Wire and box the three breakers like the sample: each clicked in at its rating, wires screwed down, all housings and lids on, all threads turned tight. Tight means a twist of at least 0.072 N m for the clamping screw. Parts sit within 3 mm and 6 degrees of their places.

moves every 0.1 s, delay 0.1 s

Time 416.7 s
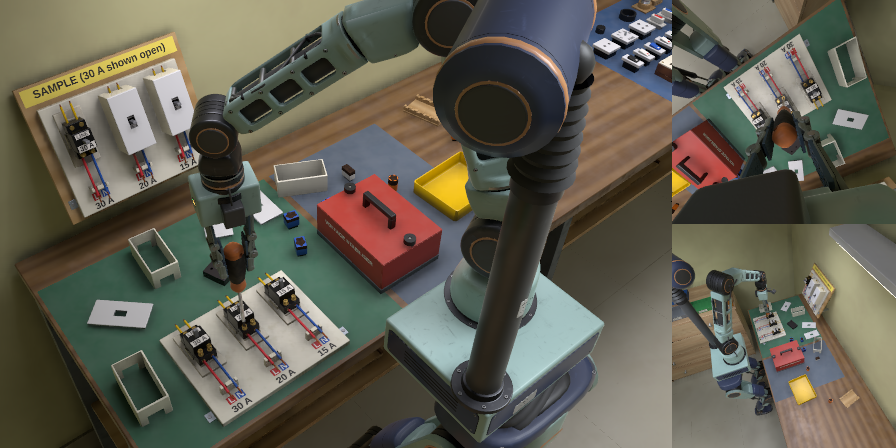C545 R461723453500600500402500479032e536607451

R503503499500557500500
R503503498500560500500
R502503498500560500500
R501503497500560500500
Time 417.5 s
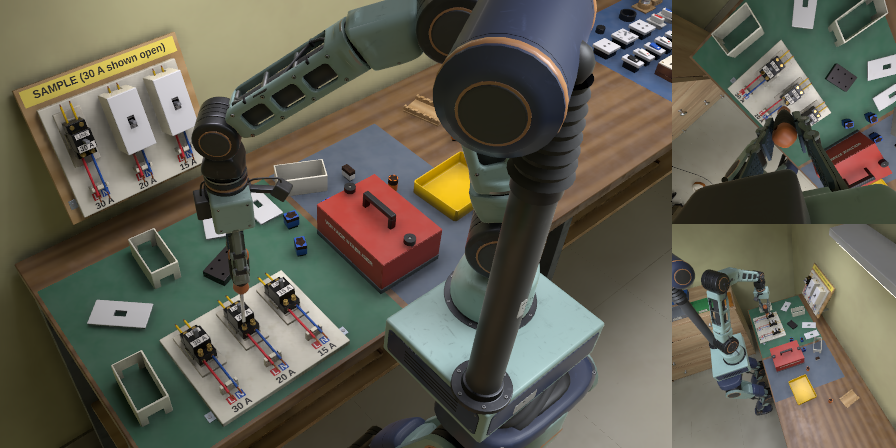C545 R462723451500600500496500600032e537607446

R499503497500559500500
R499503498500561501500
R498503498500561501500
R497503499500560501500
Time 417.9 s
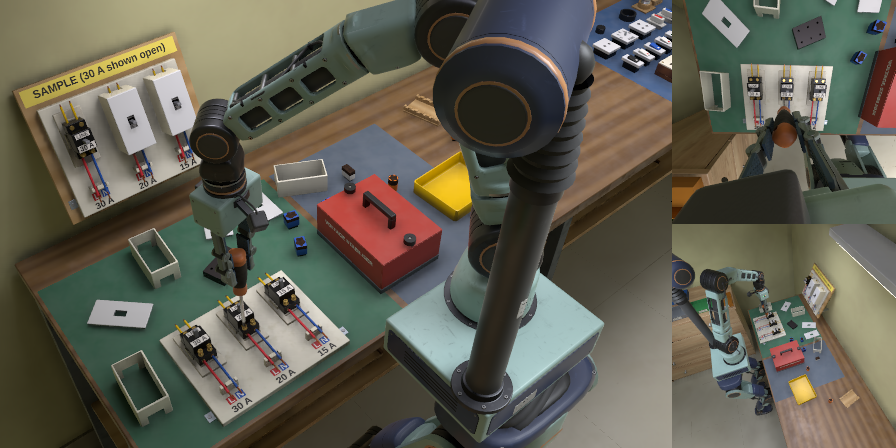C545 R462723450500600500574500567032e536607444

R497503499500560500500
R497503500500560501500
R498503501500561501500
R498503501500561501500
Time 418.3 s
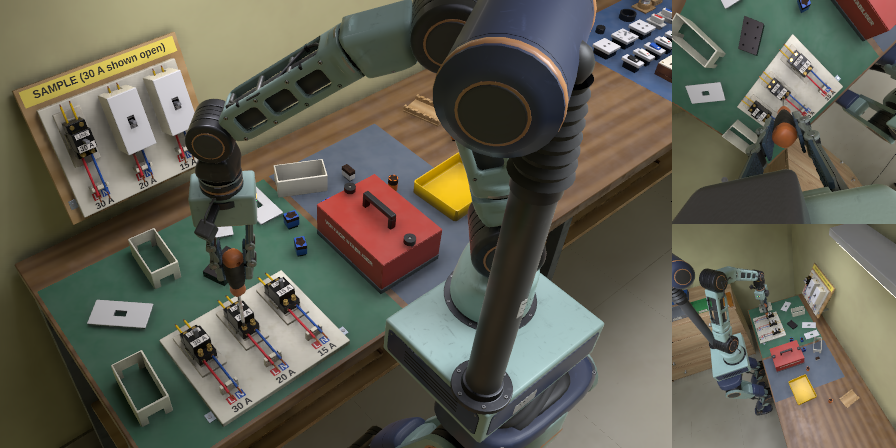C545 R461723450500600500599500485032e535607442

R497503502500560500500
R498503502500560500500
R499503502501557500500
R500503501501535501500
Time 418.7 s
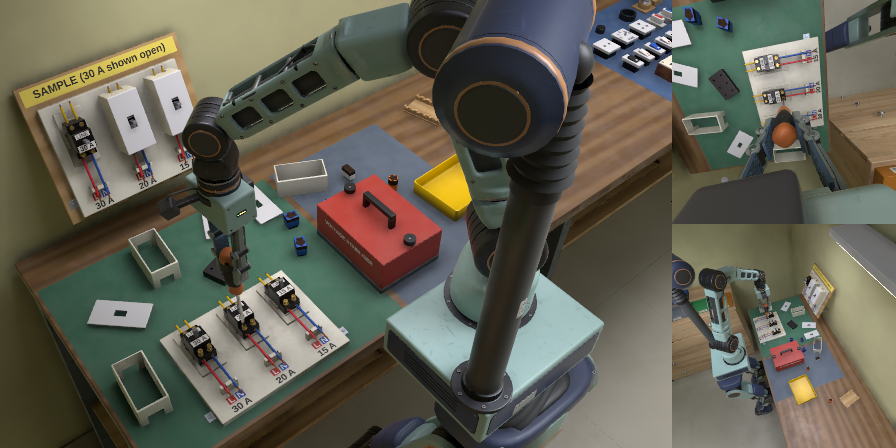C545 R460723451500600499561499421032e534607440

R500503501500513500500
R500503501500504500500
hold
hold
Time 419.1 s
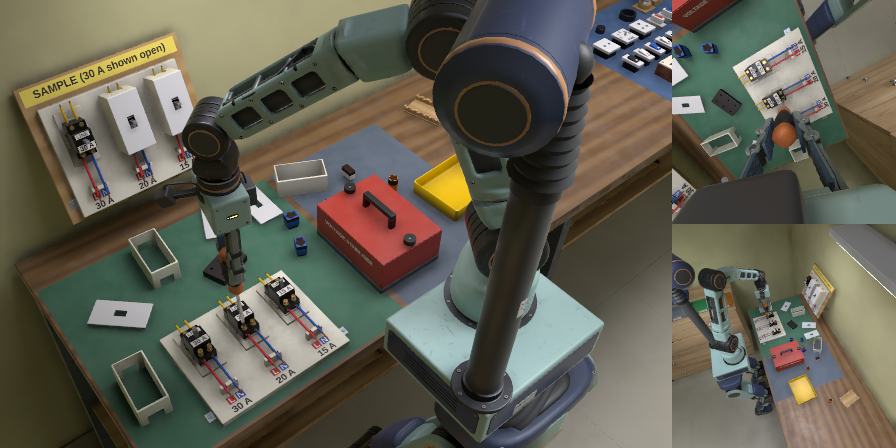C545 R460723451500600500543500410032e534607440

R500502499500496500500
R500501499500492500500
R500498499500493500500
R500495499
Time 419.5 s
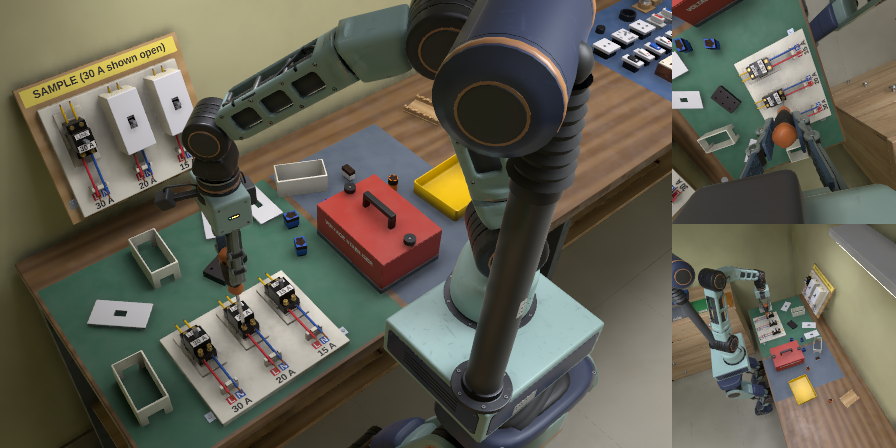C545 R460722451500600500550500413032e534607440

hold
R500498500
hold
hold
R500497500
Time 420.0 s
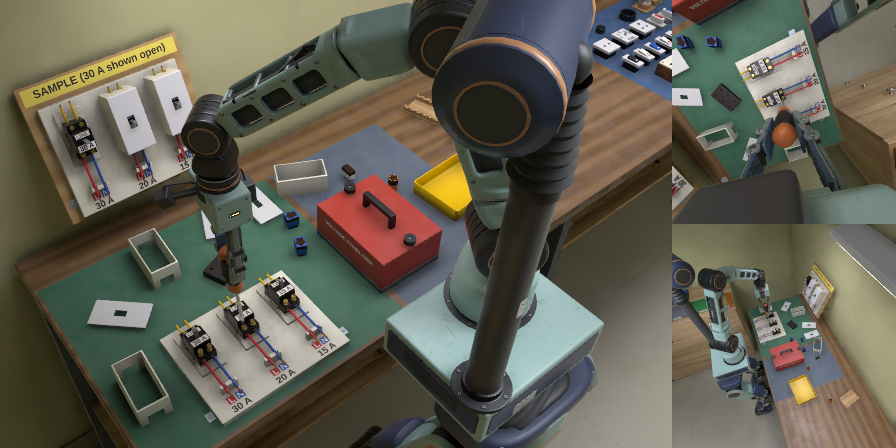C545 R460721451500600500550500414032e535607440

R500495500500498500500
R499495499500489500500
R498496497500477500500
R498498495500462500500
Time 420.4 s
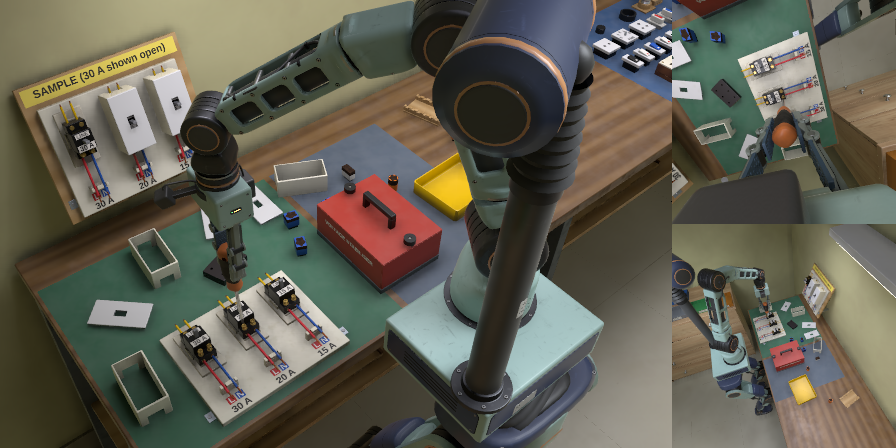C545 R459719450500600500565500424032e535607440

R497499495500450500500
R497500495500445500500
R497500494500444500500
R497500495499444500500
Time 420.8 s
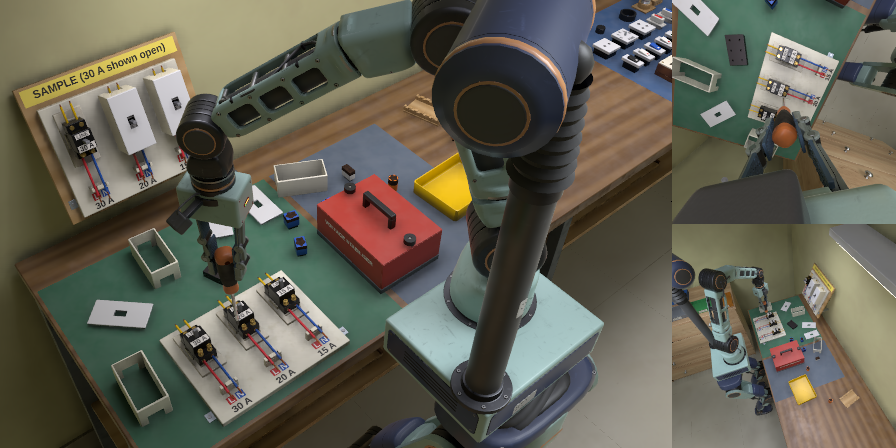C545 R458719448500600500600500492032e535607441

R497500496499444500500
R498501497500443500500
R498500497500443500500
R497500497500444500500
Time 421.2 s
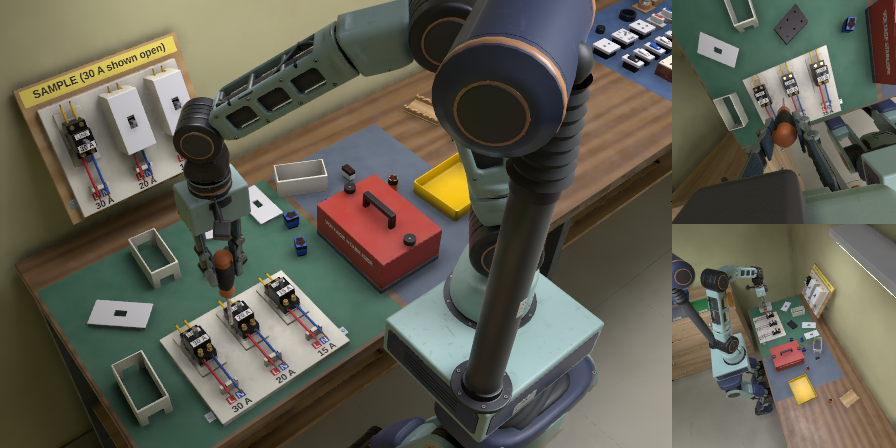C545 R457719446500600500572500570032e534607443

R496500498500444500500
R496500499500443500500
R496500499500443500500
R495500499500443500500
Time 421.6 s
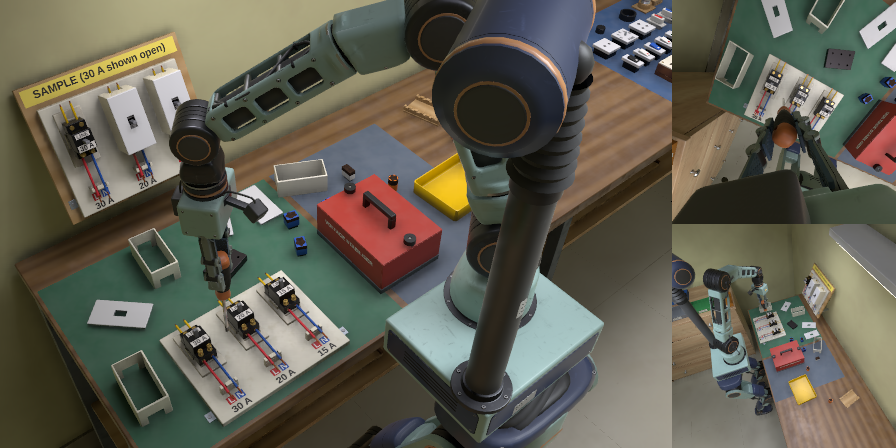C545 R455719445500600500506500600032e533608445

R494500499500443500500
R493500498500444499500
R493500498500443500500
R493500498499442500500
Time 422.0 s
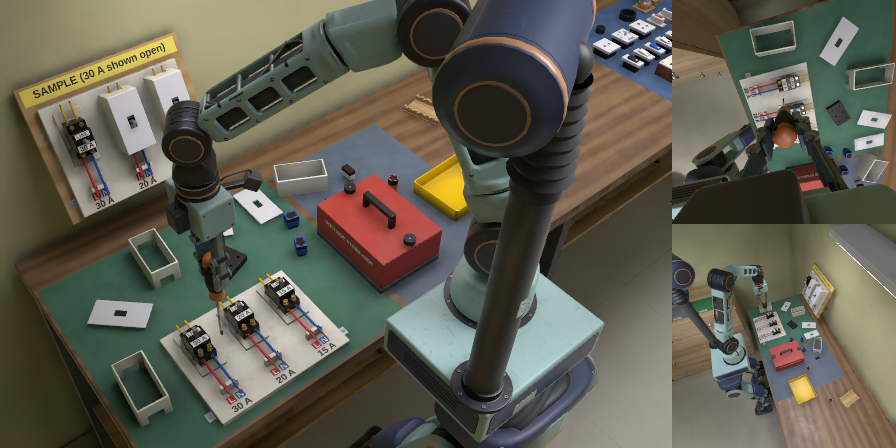C545 R452720445500600500422500562032e530609449

R493500498500443500500
R492500497500444500500
R491500496500443500500
R491500496500442500500
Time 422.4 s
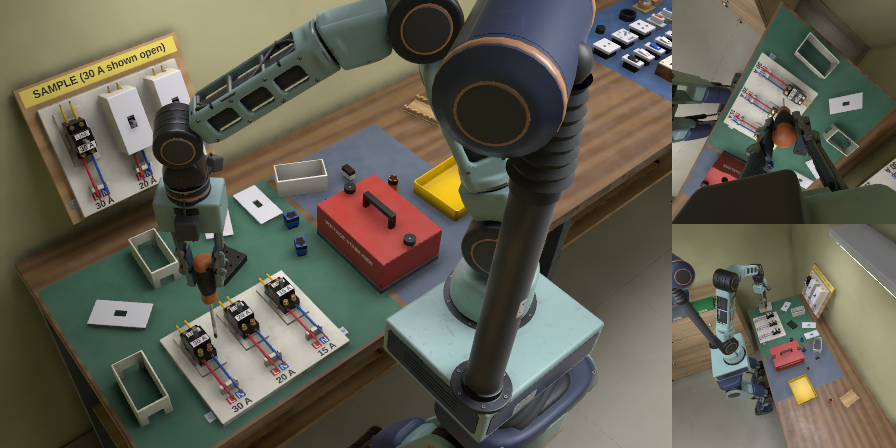C545 R449720443500600500402500481032e527611454

R492500495499444500500
R493500494499444500500
R493500494500447500500
R496500497500467500500e495505512
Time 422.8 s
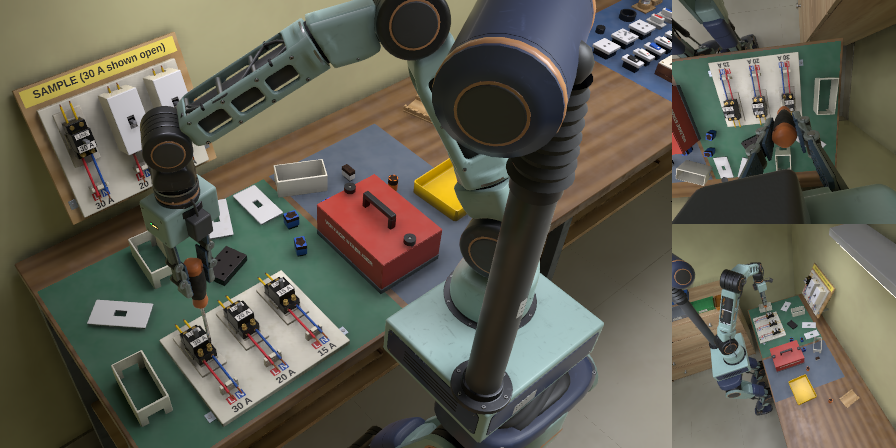C545 R446720441500600500447500415032e524614459

R498499499500488501500
hold
R500500499500500500500
hold
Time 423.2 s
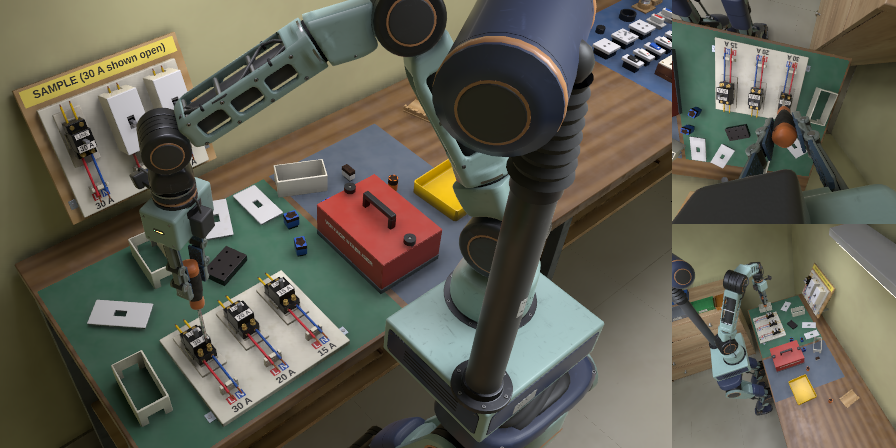C545 R445720441499600500457500410032e524615461

hold
hold
R502503499
R503506499
R502507499500503500500
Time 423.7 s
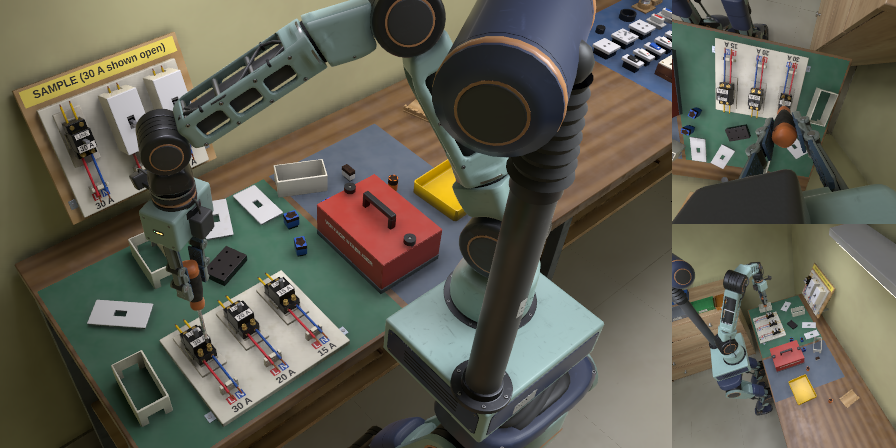C545 R446721441500600500456500410032e523615461

R501506500500508500500
R501504501500523500500
R502504501499540500500
R502504501500550500500
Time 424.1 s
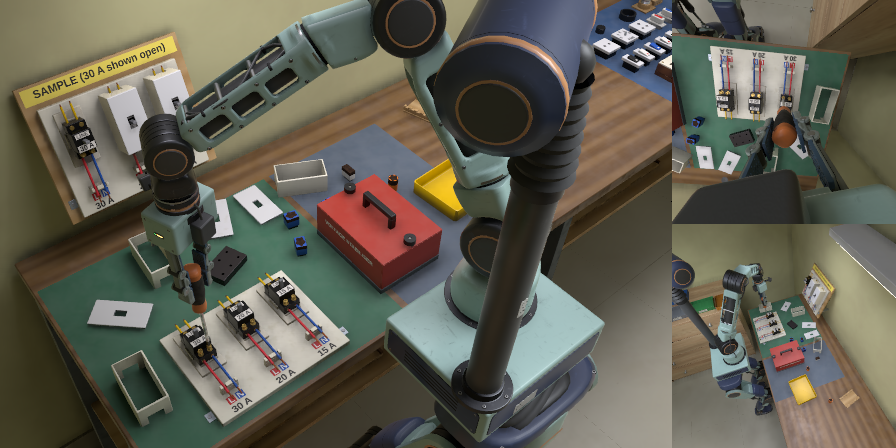C545 R446722441499600500442500418032e523614460

R503503501500554499500
R503504500500555499500
R503504500500554500500
R503504499500555500500
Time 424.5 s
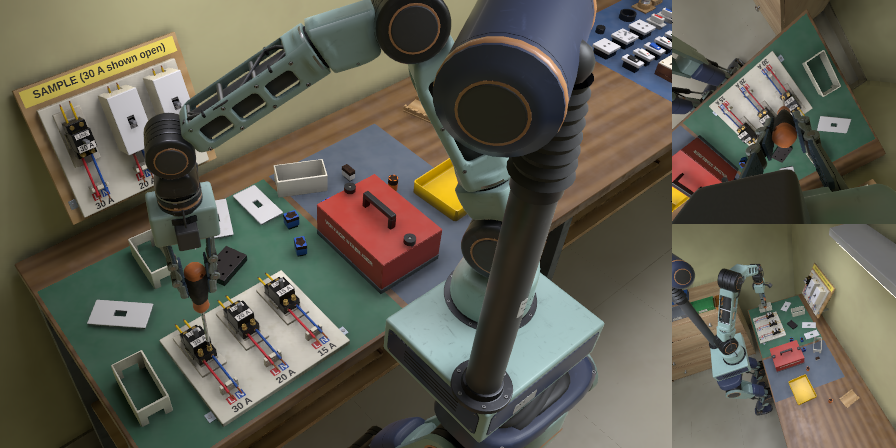C545 R447722441499600500400499492032e525612453

R503504499500556499500
R503504498499555499500
R503504497500555500500
R502504497500555500500
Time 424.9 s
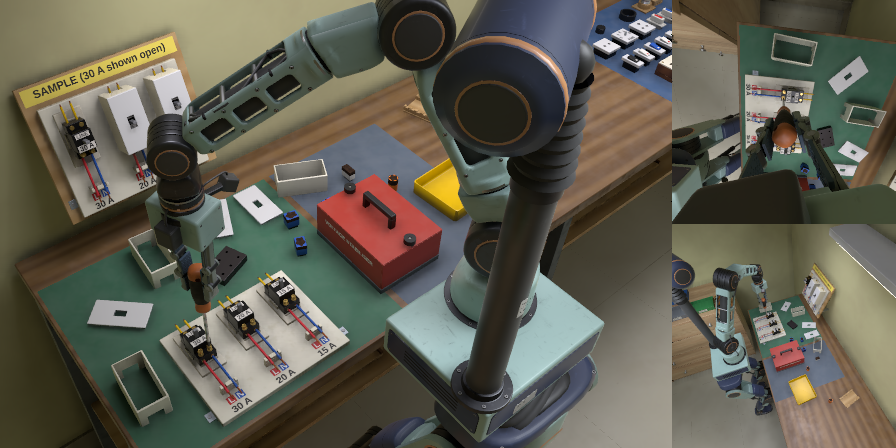C545 R448722441500600500420500560032e526611450

R501504497499556499500
R500504497499555499500
R500504497499555499500
R500504497499554500500
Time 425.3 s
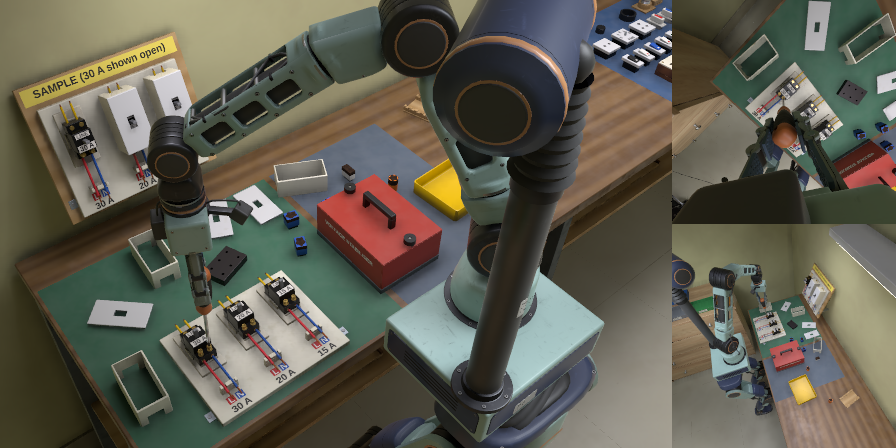C545 R448722440500600501499499600032e526611445

R499504497499555500500
R498504497500555500500
R498504497499556500500
R498504498499555500500
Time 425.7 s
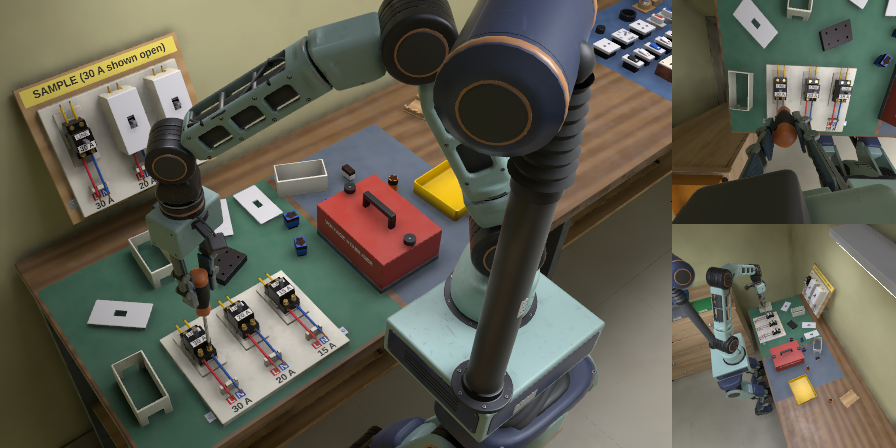C545 R448722438500600501572500569032e525611441

R498504499499554500500
R497504499499555500500
R497504500500556500500
R498504500500556500500
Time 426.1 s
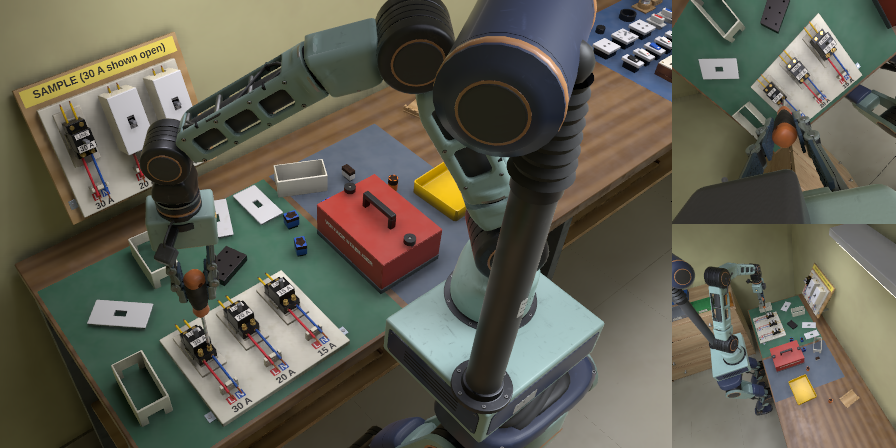C545 R447722438500600500600500494032e524611437

R498504501500555500500
R499504502499555500500
R499504502500551500500
R500504501500532500500
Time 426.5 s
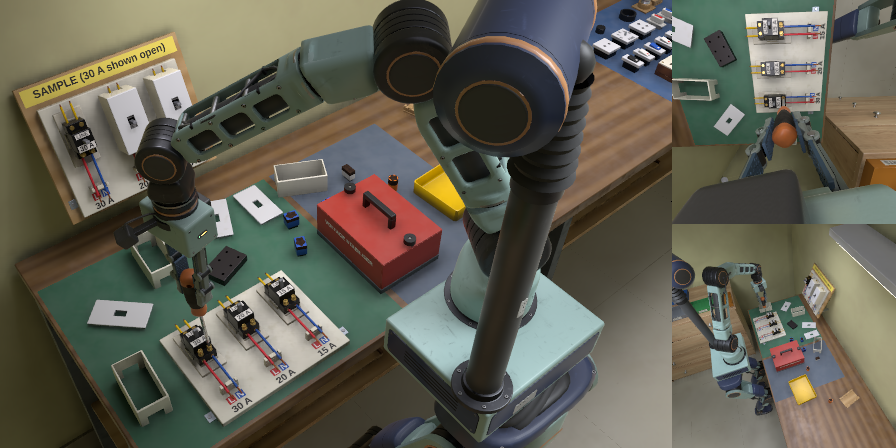C545 R446722439500600500572500430032e524612435

R500504500500512500500
hold
hold
hold
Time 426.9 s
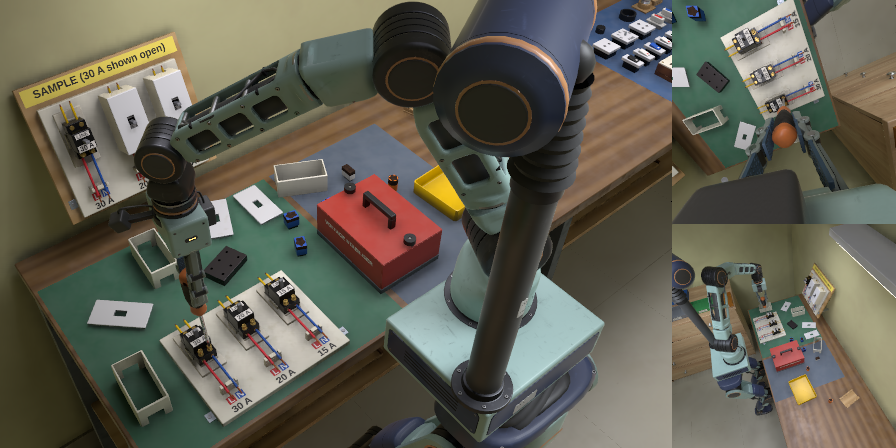C545 R446722439500600500549500413032e523612433

R500499499500496500500
R500495499500490500500
R501494499500476500500
R501496499499461500500
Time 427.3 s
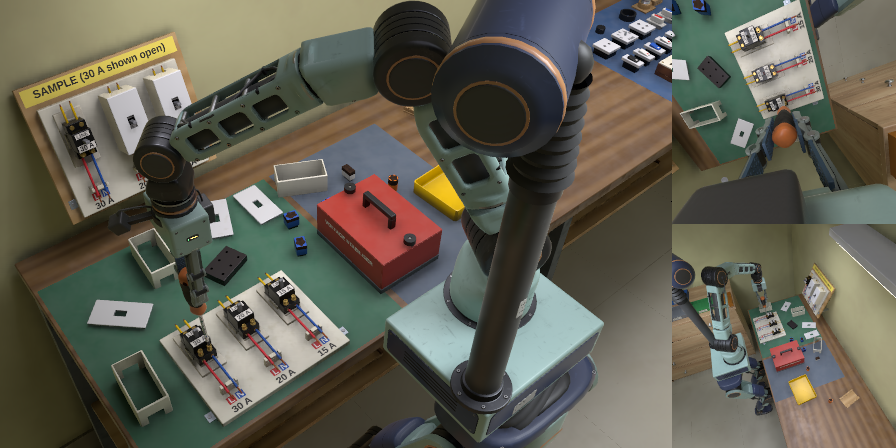C545 R446721439500600500559500419032e524612434

R501498498499450500500
R502499498500445500500
R503500498500442500500
R503500499500441500500
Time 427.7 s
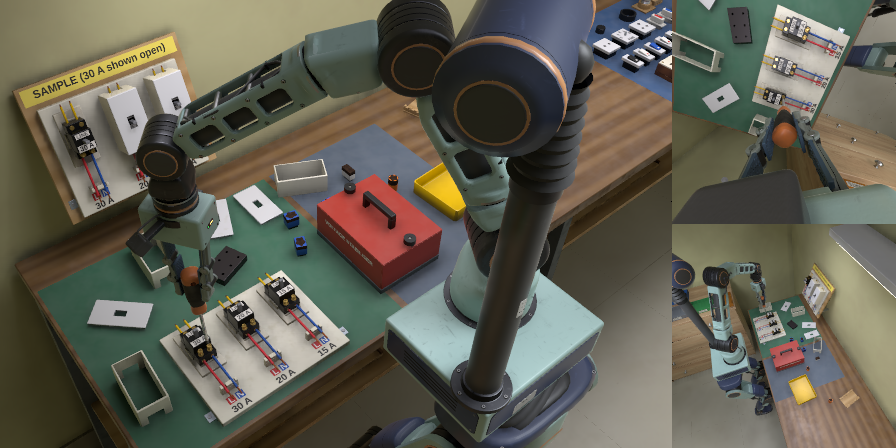C545 R447720438500600500600500492032e525611438

R503500501500440499500
R503500501500440499500
R502500501499441500500
R502500501499441500500
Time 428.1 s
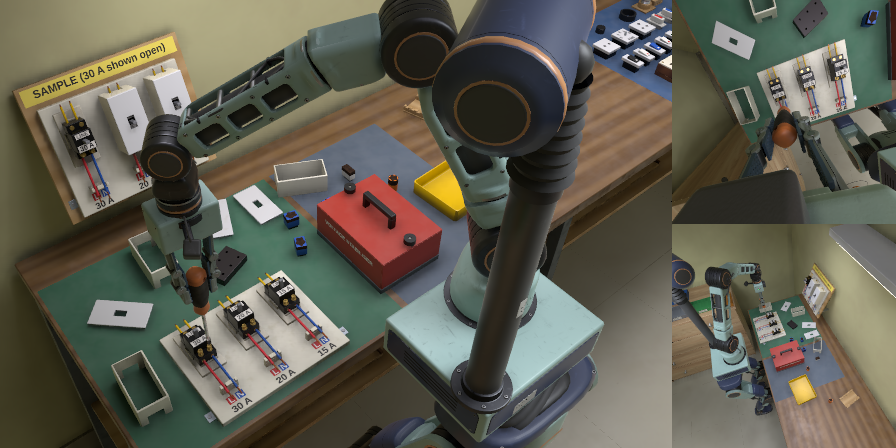C545 R448720438500600500577500564032e526611441

R502500503500441500500
R502500503500441500500e501500505
R501500503500441499500
R500500502500441500500
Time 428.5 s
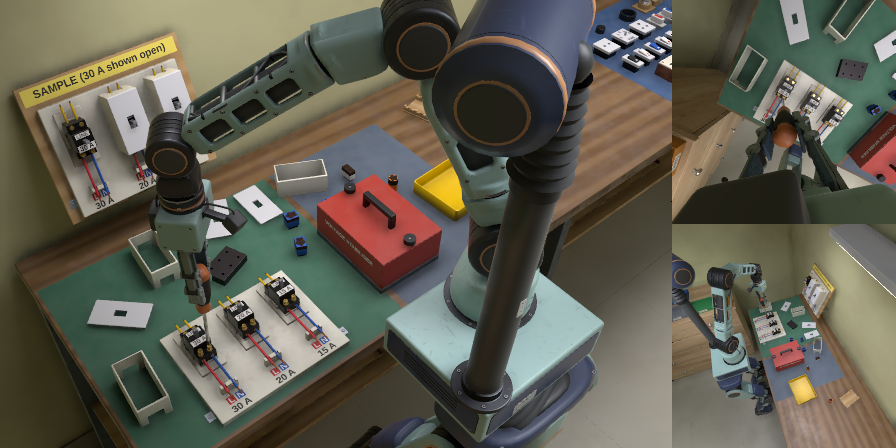C545 R448720439500600500488500599032e526611445

R499500503500441500500
R499500503500441500500
R498500502500441500500
R498500502500441500500
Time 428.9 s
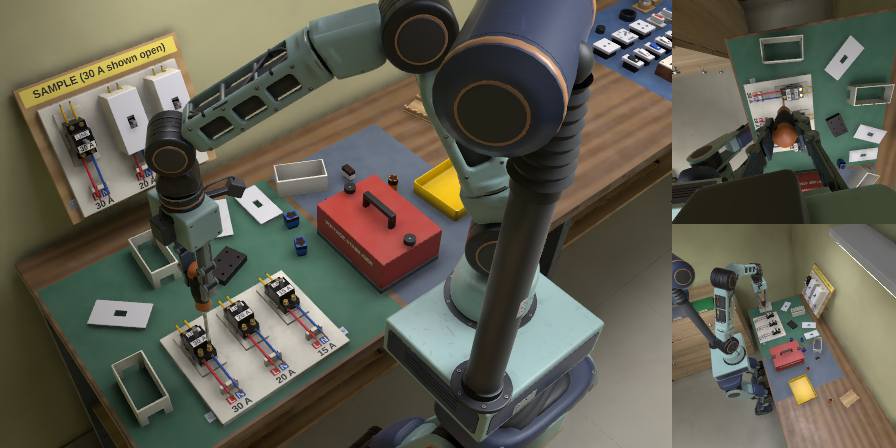C545 R448720441500600500415500553032e526611449

R498500501500442500500
R497500500500442500500
R497500500500441500500
R497500500499444500500
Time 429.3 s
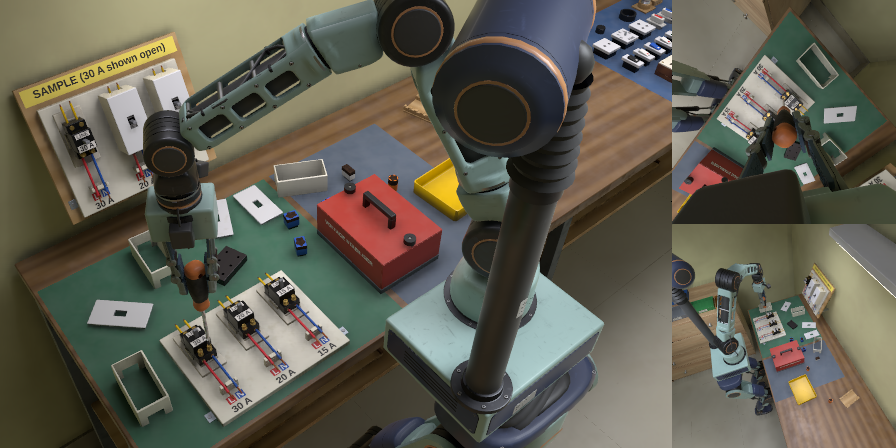C545 R447720441500600500402500480032e525612453

R498500500499465500500
R500500500500488500500
hold
hold
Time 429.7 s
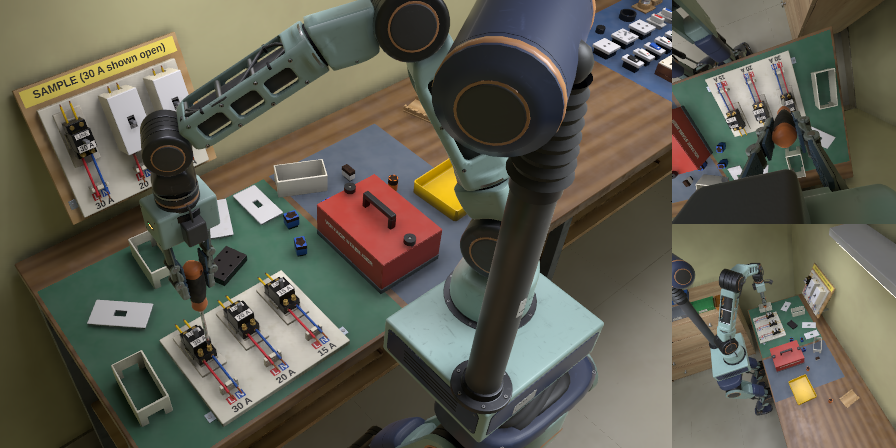C545 R446720441500600500419500441032e524613457

hold
R500502501
R500504501
R500505500500503500500
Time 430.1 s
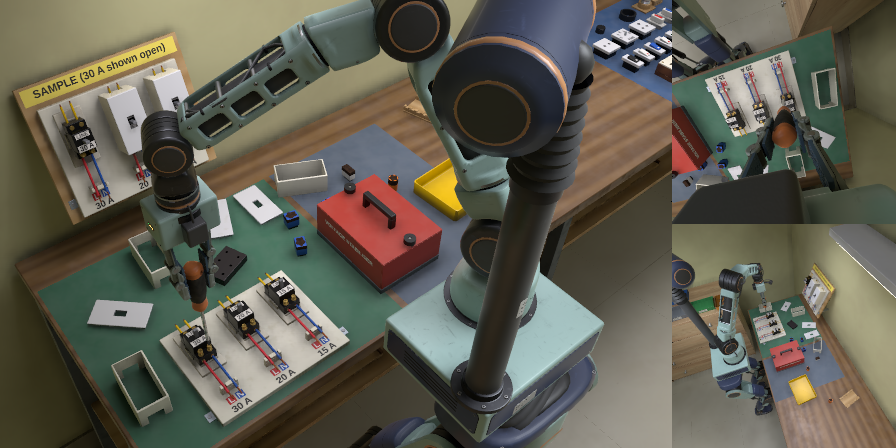C545 R446721441500600500419500441032e524613457

R500505500500508500500
R501503500500524500500
R502503500500540500500
R503503500500551500500
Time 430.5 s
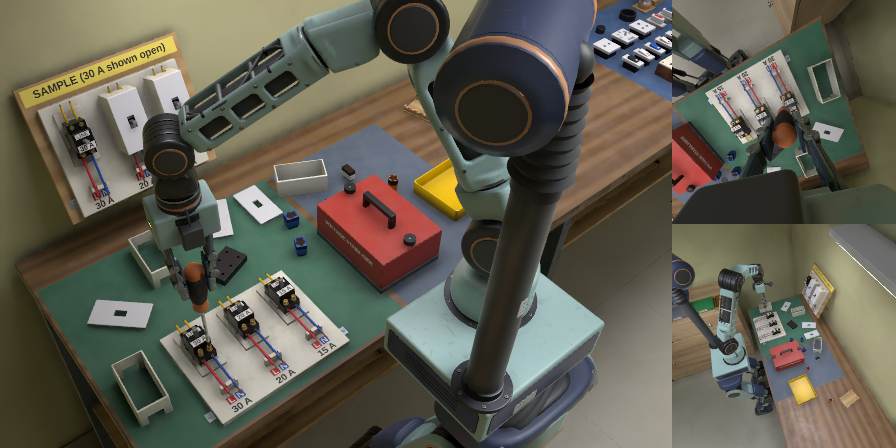C545 R447722441500600500407500464032e524613456

R503503499500556500500
R503503499500559499500
R502503498500560499500
R502503498500560500500
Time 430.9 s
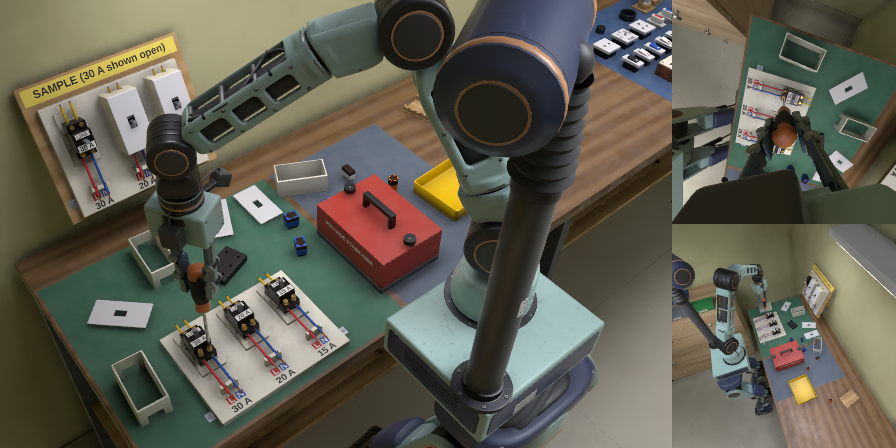C545 R448722441500600500416500554032e525612450

R502503497500560500500
R502503497500560500500
R501503497500560500500
R500503497499560500500
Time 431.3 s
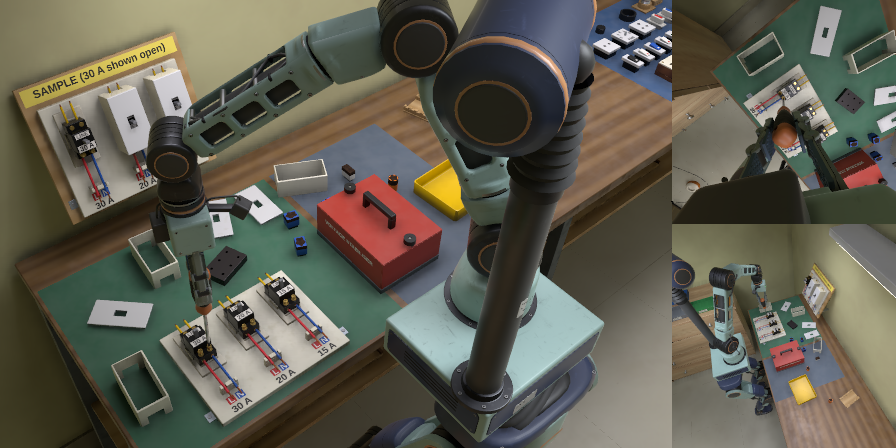C545 R448722440500600501488499599032e526611445

R499503497499560500500
R498503497500559500500
R498503497500559500500
R498503498500559500500
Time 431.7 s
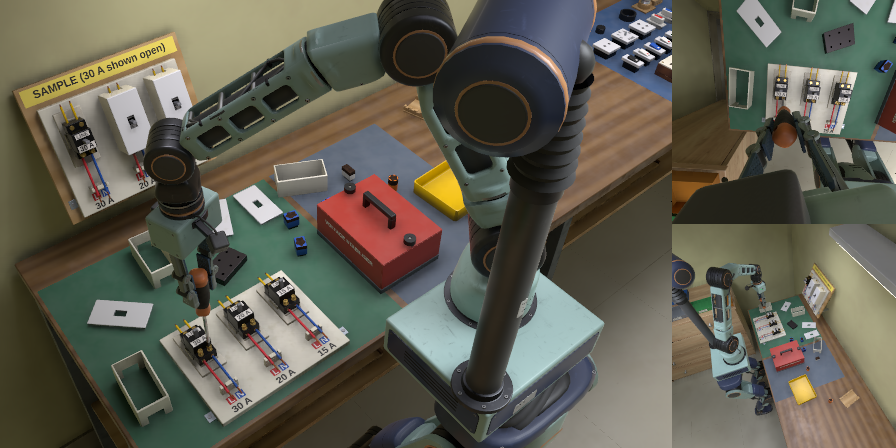C545 R448722439500600501560500580032e525611442

R497503499499560500500
R497503499500559500500
R497503500500559500500
R498503500500560501500
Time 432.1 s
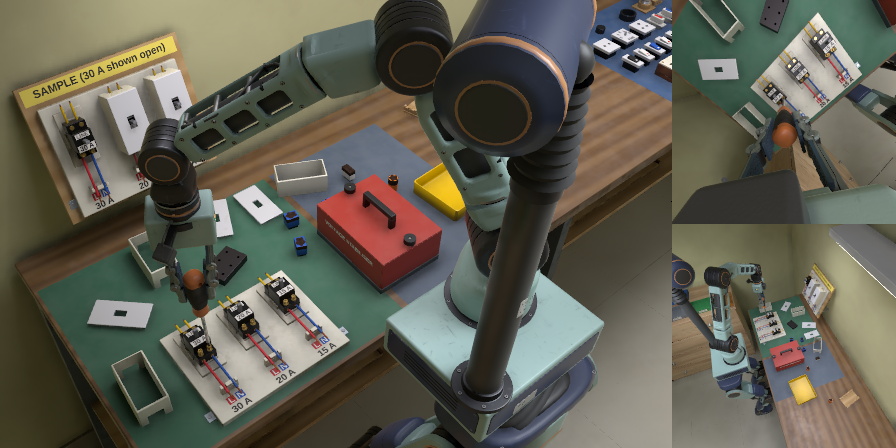C545 R447722438500600500600500504032e524611438

R498503501500560501500
R498503501500559500500e497502487
R498503502500555500500
R499503501500535500500
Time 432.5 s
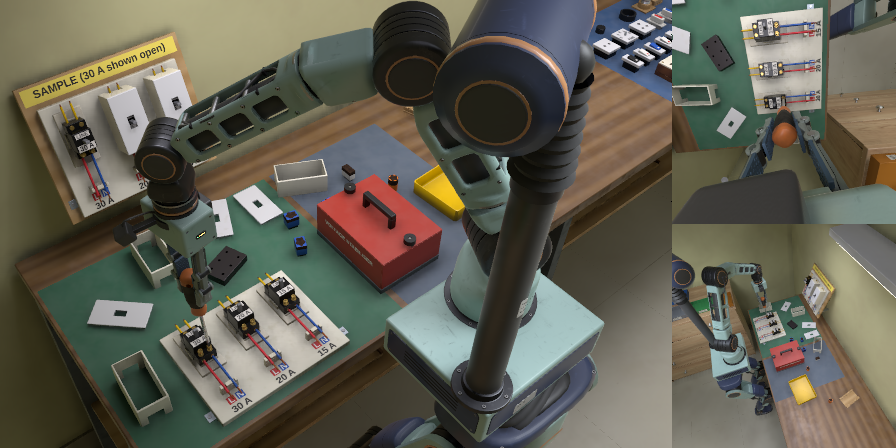C545 R446722439500600500567500426032e523612434

hold
R500503500500503500500
hold
hold
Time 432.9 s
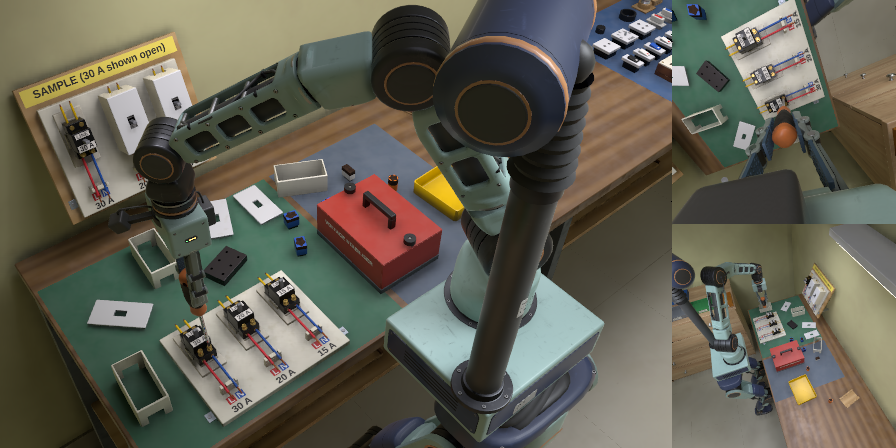C545 R445722439500600500550500413032e523612432

R500499500500496500500
R500495499500490500500
R500494499500476500500
R501496499499461500500
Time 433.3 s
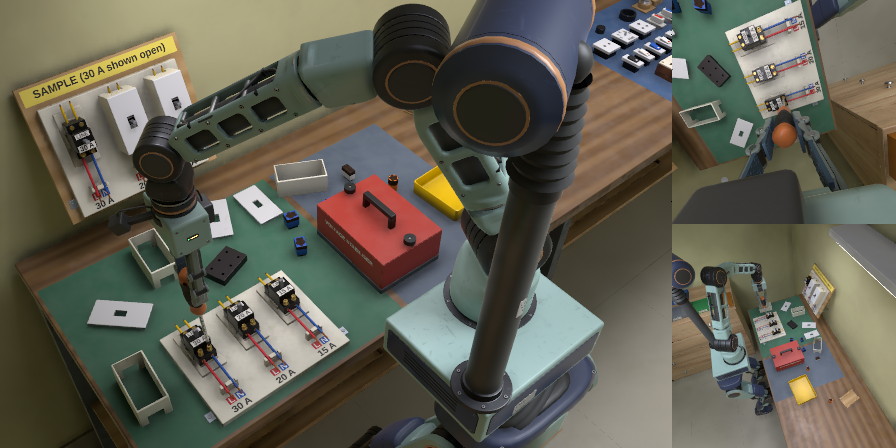C545 R446721439500600500565500424032e524612433

R501499498499450500500
R502500498500445500500
R503499499500442500500
R503499499500441500500
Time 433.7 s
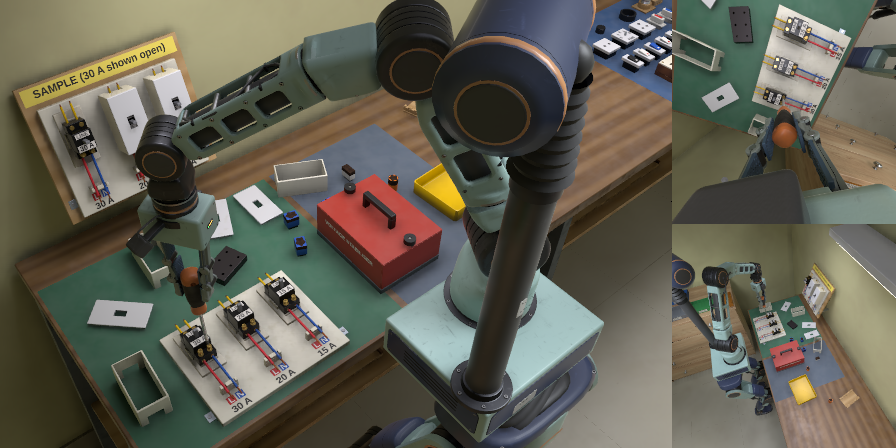C545 R446720438500600500600500494032e525611437

R503500500499442500500
R503501501499442499500
R502500502500442499500
R502500501500441500500
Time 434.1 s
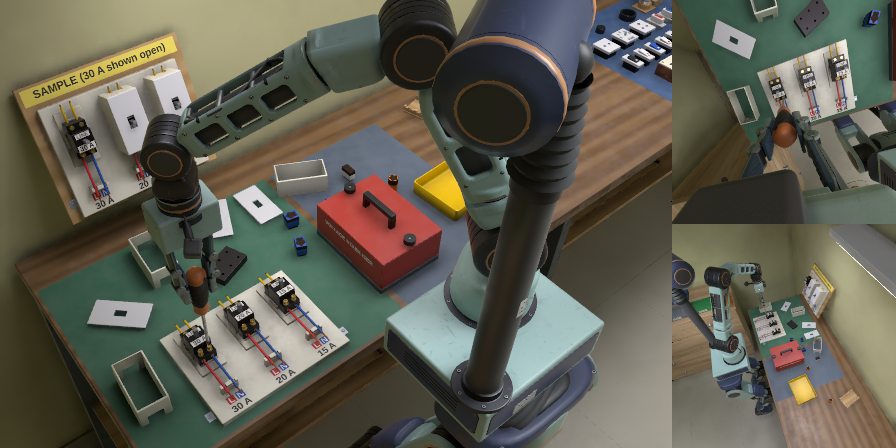C545 R448721439500600500568500573032e526611441

R502500502500441500500
R501500503500440500500
R501500503499441500500
R500500502500441500500
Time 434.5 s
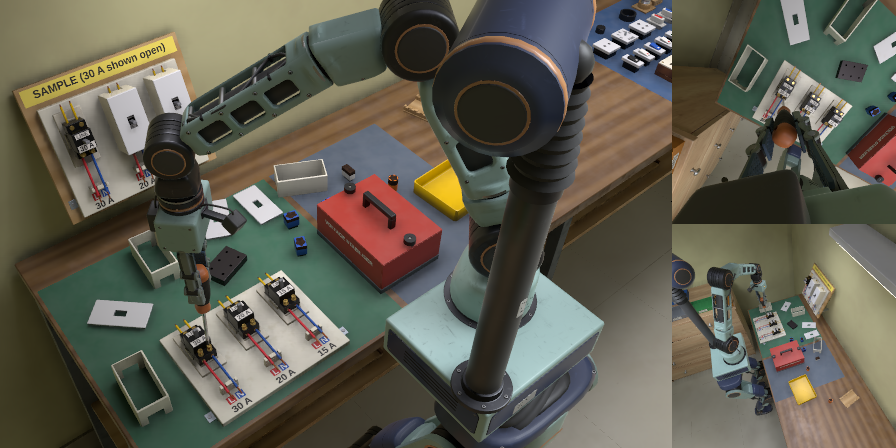C545 R448721439500600500498500600032e526611444

R500500502500441500500
R499500503500441500500
R498500503500442500500
R498500502500441500500e498503507
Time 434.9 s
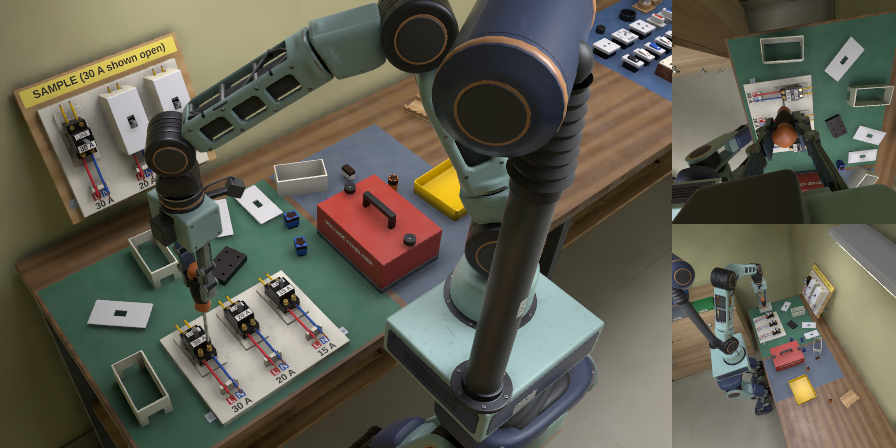C545 R448721441500600500415500553032e526611450

R498500501500441500500
R497500501500441500500
R497500500500441500500
R497500499500445500500
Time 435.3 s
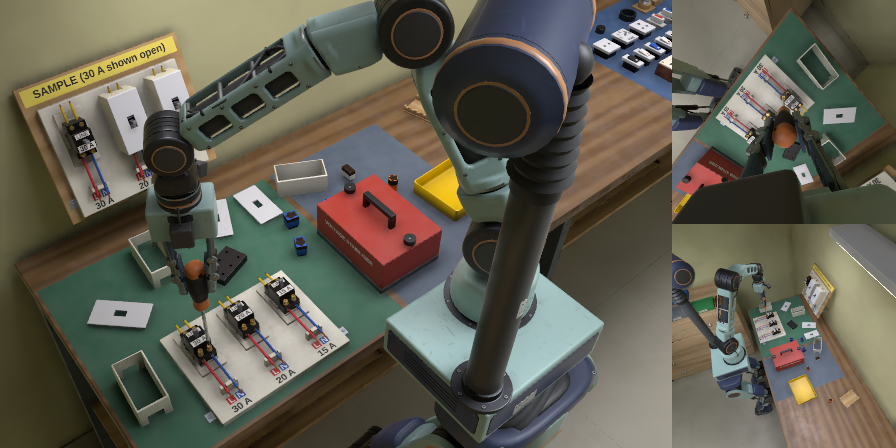C545 R447721441500600500402500479032e525612452

R498499499500465500500
R500500500500487500500
R500500500
hold
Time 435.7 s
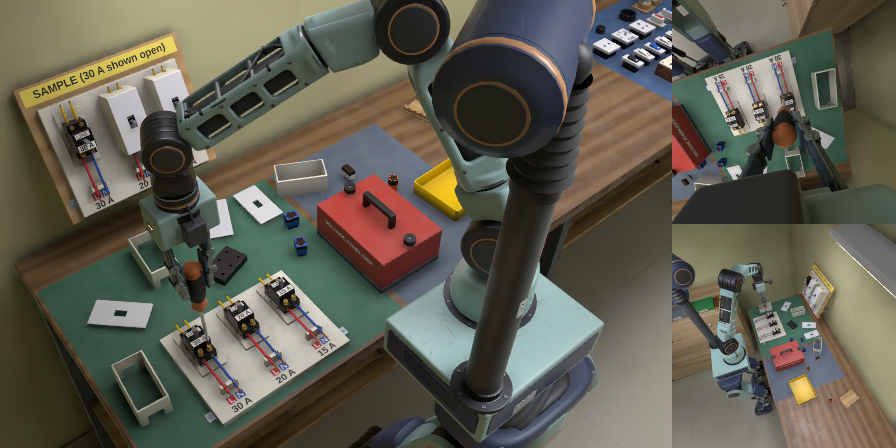C545 R446721441500600500420500440032e524613455

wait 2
R501502500
R501504501
R500506501500503500500
R500505500500508500500
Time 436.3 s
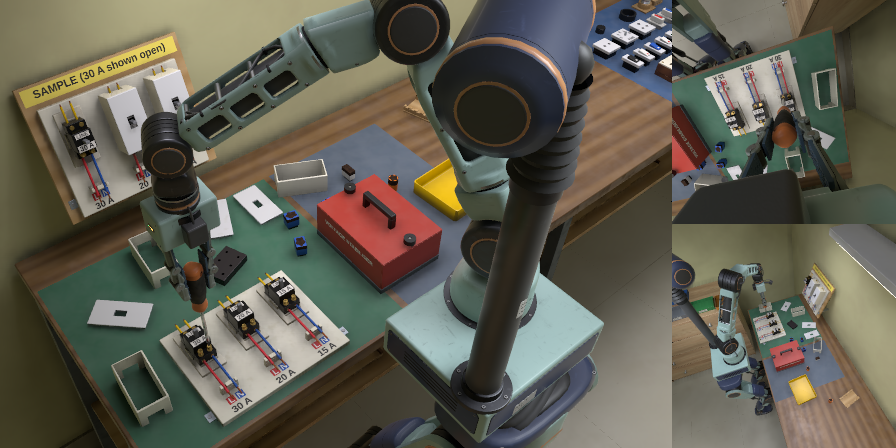C545 R446721441500600500420500440032e524613456

R501503500500524500500
R502503500500540500500
R502503500500551500500
R503503499500557500500
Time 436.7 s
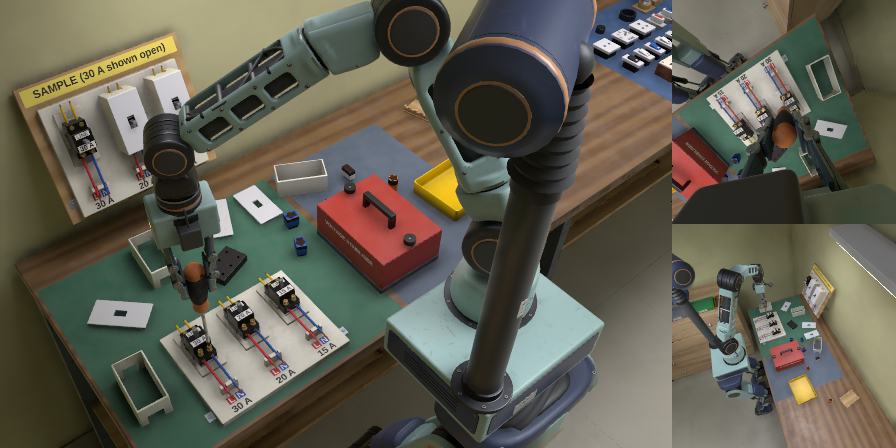C545 R447722441500600500402500480032e524613453

R503503498500559500500
R502503498500560500500
R502503497500559500500
R501503497500559500500
